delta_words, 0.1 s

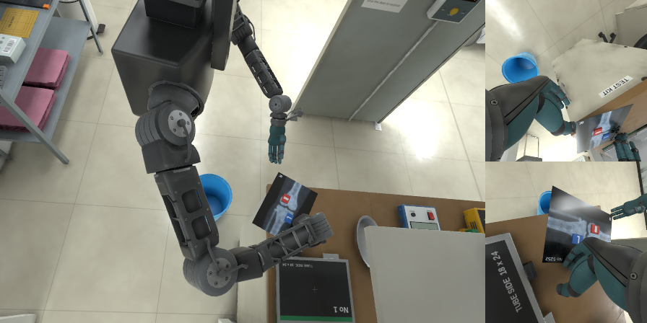R 387 1021 183, 48 81 -33, -34 52 78, 39, tips 14 20 124, 20 74 126, 4 74 125, -12 75 122. L 312 1044 506, 1 9 -100, -3 -100 -9, 39, tips 15 -20 124, 21 -74 126, 4 -74 125, -12 -75 122. Base. Camera 1910, 13 90 42, 99 -15 0

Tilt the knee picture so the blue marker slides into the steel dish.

R left 1 down 2 tipaway 0 open 3t500500500i501505500m500500500r500500500 L right 0 open 1t500500500i500500500m500500500r500500500 B500500500
